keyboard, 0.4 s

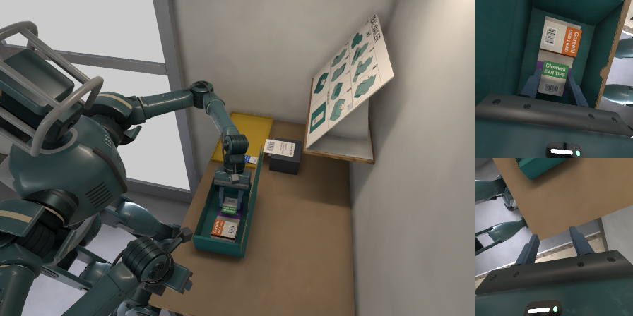R -151 703 268, 9 98 19, 92 0 -40, 60. L -24 782 546, -9 91 -41, -98 -1 20, 48. Base. Camera 1637, 0 72 70, 100 0 0

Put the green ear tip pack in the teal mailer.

L> f14 z14
